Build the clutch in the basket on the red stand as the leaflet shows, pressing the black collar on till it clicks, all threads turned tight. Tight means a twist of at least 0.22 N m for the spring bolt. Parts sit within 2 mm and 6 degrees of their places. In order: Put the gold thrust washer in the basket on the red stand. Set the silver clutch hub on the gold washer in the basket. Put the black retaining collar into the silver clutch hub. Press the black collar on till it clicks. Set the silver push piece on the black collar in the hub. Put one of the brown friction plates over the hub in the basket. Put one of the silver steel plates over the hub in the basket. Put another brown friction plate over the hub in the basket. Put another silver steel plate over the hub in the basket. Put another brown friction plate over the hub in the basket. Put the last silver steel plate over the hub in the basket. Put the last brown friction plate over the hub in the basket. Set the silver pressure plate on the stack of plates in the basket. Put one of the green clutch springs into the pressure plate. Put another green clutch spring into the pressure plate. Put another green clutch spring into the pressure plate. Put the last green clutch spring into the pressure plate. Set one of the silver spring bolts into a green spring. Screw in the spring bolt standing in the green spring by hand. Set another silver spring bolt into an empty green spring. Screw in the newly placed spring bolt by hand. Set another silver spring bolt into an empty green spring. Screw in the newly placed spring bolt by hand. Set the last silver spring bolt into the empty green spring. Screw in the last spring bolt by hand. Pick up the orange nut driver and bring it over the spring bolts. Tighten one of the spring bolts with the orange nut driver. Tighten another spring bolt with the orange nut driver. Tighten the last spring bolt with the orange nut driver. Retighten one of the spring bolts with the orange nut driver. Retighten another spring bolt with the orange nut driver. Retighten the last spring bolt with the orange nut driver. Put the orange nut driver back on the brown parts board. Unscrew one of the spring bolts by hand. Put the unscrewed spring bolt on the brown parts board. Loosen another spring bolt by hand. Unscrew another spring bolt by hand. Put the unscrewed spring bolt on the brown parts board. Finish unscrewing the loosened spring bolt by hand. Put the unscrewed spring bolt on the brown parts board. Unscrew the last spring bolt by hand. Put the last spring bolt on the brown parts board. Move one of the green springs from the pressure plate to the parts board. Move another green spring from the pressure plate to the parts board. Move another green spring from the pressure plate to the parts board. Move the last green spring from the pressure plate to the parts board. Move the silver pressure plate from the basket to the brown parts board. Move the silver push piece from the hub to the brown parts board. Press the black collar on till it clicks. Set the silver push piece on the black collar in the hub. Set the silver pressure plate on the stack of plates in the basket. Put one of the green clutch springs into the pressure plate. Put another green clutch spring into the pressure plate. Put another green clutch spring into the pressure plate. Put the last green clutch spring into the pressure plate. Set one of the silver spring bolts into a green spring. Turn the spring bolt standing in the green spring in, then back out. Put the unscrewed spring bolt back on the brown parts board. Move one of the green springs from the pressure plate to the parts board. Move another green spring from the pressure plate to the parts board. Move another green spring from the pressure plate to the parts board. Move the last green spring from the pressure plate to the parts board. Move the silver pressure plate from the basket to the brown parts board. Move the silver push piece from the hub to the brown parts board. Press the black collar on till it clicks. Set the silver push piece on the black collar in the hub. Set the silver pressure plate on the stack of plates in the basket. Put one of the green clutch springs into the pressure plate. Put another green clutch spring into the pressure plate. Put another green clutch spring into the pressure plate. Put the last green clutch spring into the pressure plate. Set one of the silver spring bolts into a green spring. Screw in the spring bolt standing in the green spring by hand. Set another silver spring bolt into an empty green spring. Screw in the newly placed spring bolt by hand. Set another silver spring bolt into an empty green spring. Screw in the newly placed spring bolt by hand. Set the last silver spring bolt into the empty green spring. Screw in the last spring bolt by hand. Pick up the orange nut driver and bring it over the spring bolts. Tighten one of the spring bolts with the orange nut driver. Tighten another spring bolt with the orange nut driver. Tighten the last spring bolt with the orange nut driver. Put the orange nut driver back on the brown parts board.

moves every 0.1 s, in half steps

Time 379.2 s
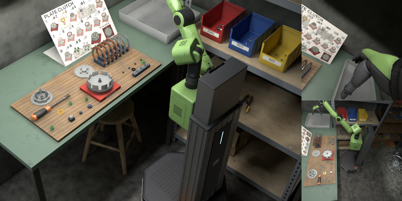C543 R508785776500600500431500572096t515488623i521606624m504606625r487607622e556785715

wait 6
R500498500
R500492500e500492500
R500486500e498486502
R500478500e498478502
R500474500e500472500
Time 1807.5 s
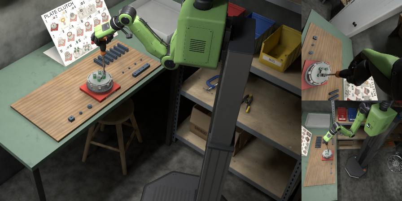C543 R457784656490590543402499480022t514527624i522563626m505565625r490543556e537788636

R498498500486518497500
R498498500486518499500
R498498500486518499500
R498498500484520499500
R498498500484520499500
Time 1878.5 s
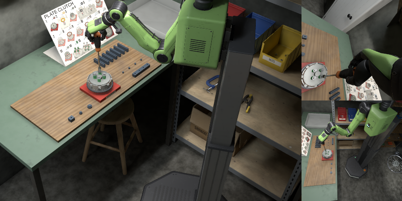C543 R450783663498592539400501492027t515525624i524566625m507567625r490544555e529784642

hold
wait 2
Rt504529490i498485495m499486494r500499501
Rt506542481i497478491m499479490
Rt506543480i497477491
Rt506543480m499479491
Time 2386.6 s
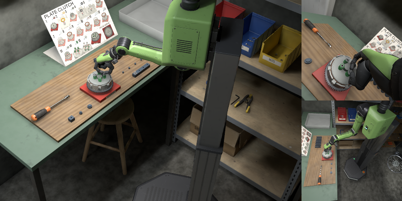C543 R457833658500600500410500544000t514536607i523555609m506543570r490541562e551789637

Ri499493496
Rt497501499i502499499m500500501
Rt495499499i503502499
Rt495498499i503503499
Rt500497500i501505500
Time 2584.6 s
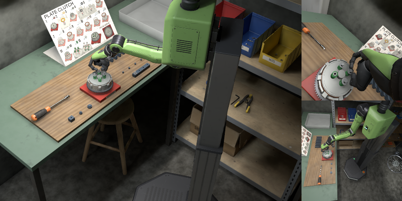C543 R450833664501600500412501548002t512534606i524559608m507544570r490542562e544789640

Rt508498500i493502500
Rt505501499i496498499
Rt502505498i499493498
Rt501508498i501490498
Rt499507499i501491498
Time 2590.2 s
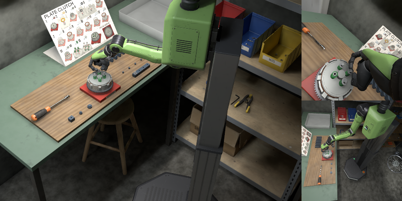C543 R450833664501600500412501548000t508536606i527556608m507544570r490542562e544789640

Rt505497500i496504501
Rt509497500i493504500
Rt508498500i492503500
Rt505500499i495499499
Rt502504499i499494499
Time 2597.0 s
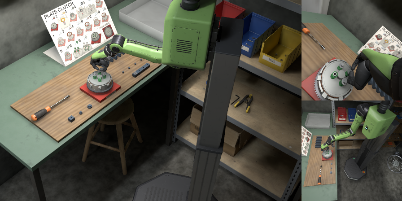C543 R450832664500600500412500548000t518536606i518556608m507544570r490542562e544789640

Rt498507497
Rt498507497i503492496
Rt498508497
Rt498508497i501491496
Rt499509497
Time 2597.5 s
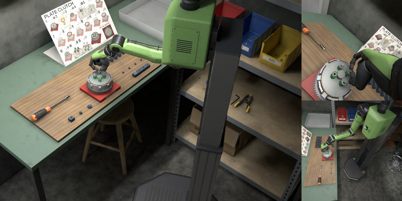C543 R450832664500600500412500548000t514537607i524555609m507544570r490542562e544789640

hold
Rt496500499i502500499
Rt495498499i503502499
Rt497497499
Rt501497499i499504500
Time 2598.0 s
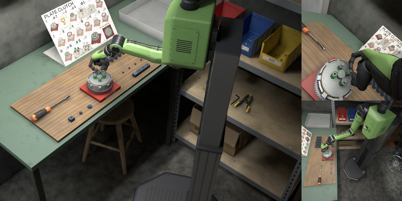C543 R450833664501600500412501548000t508536606i527556608m507544570r490542562e544789640

Rt507497499i495504500
Rt509497500i492504500
Rt507499500i493501500
Rt504502500i497497500
Rt502506499i500492499
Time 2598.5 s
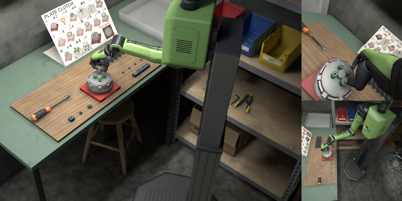C543 R450833664501600500412500548003t518534605i519559608m507544570r490542562e544789640

Rt501508498i501491497
Rt499507498i501492497
hold
hold
Rt498507496i502492496
Rt498508496i503492496
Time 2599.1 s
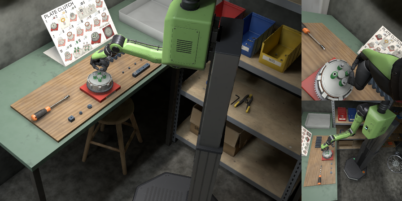C543 R450832664500600500412500548000t516536607i519556609m507544570r490542562e544789640

Rt498508496
Rt499508497i502492496
Rt500509497i500491496
Rt500509497
Rt497501500i501499500
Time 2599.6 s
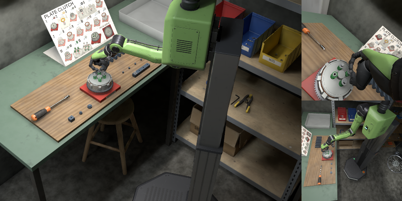C543 R450832664500600500412500548000t512538607i526554609m507544570r490542562e544789640

Rt496498499i502502499
Rt496497499i502503499
Rt499497500i500504500
Rt505497500i496504500
Rt508497500i492504500
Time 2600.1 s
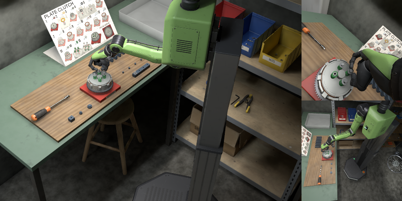C543 R450833664501600500412501548002t511534606i524559608m507544570r490542562e544789640

Rt509498500i492503500
Rt505500500i495499500
Rt503504499i499494499
Rt501508498i501490498
Rt499508497i502491497
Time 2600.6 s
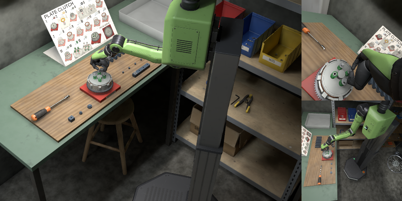C543 R450832664500600500412500548000t518535606i519556608m507544570r490542562e544789640

hold
hold
Rt498507497i501492496
Rt498508497i501492496
Ri502492496
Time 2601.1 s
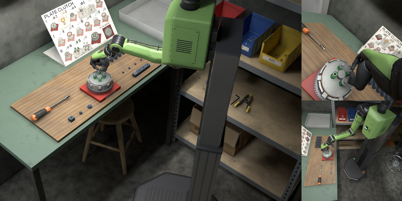C543 R450832664500600500412500548000t515536606i520556609m507544570r490542562e544789640

Rt498509496
Rt499509497i501491496
Ri500491496
Rt501507498i500493497
Rt499504498i500496497
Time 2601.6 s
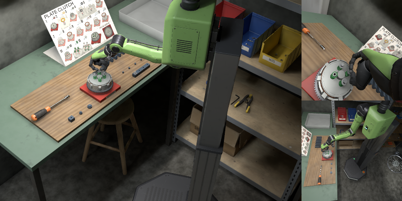C543 R450832664500600500412500548000t512537607i525554609m507544570r490542562e544789640

Rt496499499i502500499
Rt495498499i503502499
Rt498497499i502503500
Rt503497500i498505500
Rt507497500i494504500
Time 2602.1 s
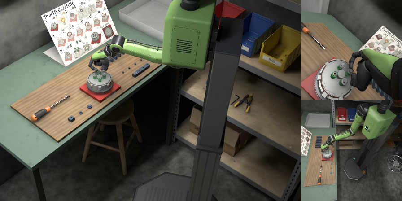C543 R450833664501600500412501548001t510535606i526558608m507544570r490542562e544789640

Rt508498500i492503500
Rt499500500i501500500
Rt500499500i500501500m500500503r500499502
Rt502498501i498502500m500499505r500499504
Rt504500501
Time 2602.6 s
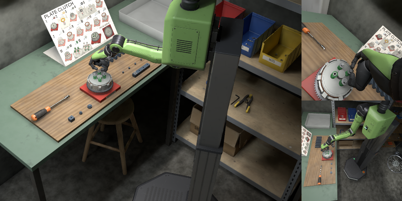C543 R450833664501600500412500548005t516532606i520561608m507543573r490541565e544789640

Ri497500500
Rt501501500i498499500
hold
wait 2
R500498500
R500498500500502502500
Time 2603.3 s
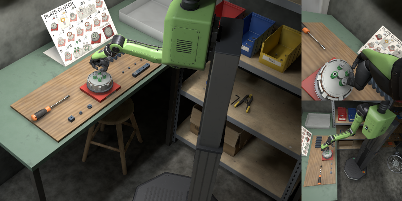C543 R450832664501600500412500548004t517533607i518561608m507543575r490541566e544789640

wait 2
R500500500500500500500
hold
Rt500503500i500496500
Rt500504500i500495500
Ri501495500
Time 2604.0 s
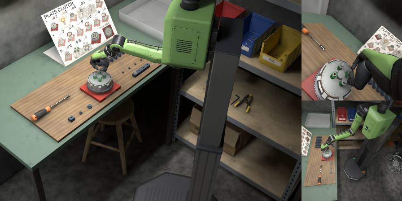C543 R450832664500600500413500549000t517535607i518558608m507543575r490541566e545789640

Rt500498500i501495500
Rt500498499i500499499
Rt500501498i500497498m500500499r500500499
R500500498t501503498m500500497r500500497
Rt501504498i501496498
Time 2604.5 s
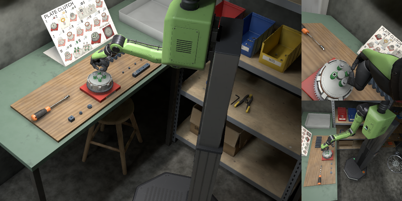C543 R450832664500600500413500549000t517534606i519555608m507543573r490541565e544789640

Rt501505498i501495498m500500497r500500497
Ri501494497m500500497r500500497
Rt501506498m500500497
Rm500500497r500500497
Rm500500497r500501497
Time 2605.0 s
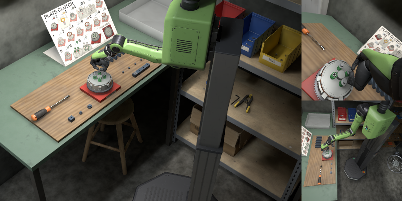C543 R450832664500600500413500549000t517535606i519555608m507543569r490541560e544789640

Rm500500497
Rm500500497r500501497
hold
Rm500501498r500501498
hold
hold
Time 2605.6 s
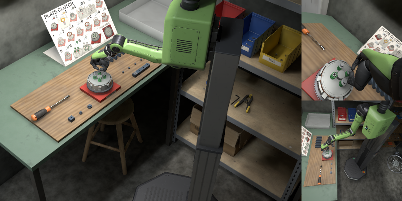C543 R450832664500600500413500549000t517535606i519555608m507545563r490543556e544789640

Rm500501499r500501500
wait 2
Rt501503498i501498498m500499502r500499501
Rt500498500i500504500m500499503r500499502
Ri500505500
Rm500500503r500499502
Rt501498500r500499502
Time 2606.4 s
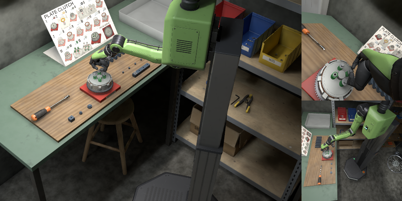C543 R450832664500600500413500549004t517533606i519560608m507544567r490542558e544789640

Ri499500500m500500502
Rt501500500r500500502
Rt500503499i500496499m500500501
Rt500506498i501492498m500500501
Rt501509498i502490498r500500501
